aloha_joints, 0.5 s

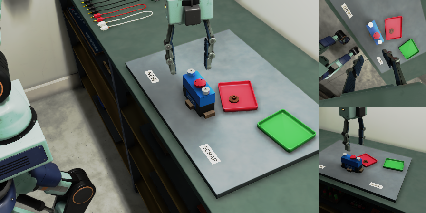R joints 6 15 -15 99 4 66 88, 464 -150 208, 0 0 -100, 94 -35 0, 70. Torso joints 283. Base. Camera 78 -808 761, 31 68 -67, 88 -47 -7
[0.112, 0.263, -0.264, 1.728, 0.076, 1.158, 1.534, 0.51, 0.283, 0.000, 0.000, 0.000]

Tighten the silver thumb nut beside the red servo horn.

done
